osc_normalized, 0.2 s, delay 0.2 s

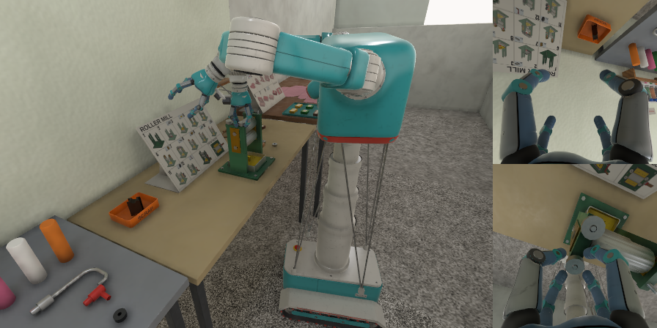R 412 51 245, 1 -1 -100, -63 -78 0, 39, tips 0 -26 123, 26 0 123, 0 26 123, -26 0 123. L 546 237 381, 77 10 -63, -53 66 -54, 96, tips 0 55 123, 55 0 123, 0 -55 123, -55 0 123. Base. Camera 152 1015 619, 22 -84 -49, -97 -22 -6

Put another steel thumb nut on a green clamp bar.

[-0.001, -0.012, 0.107, 0.000, 0.001, 0.014, 0.37, 0.000, 0.000, 0.000, 0.000, 0.000, 0.000, 0.000, 0.000, 0.000, 0.000, 0.000, 0.000, 0.000, 0.000, 0.000, 0.000, 0.000, 0.000, -0.53, 0.000, 0.000, 0.000, 0.000, 0.000, 0.000, 0.000, 0.000, 0.000, 0.000, 0.000, 0.000, 0.000, 0.000, 0.000]
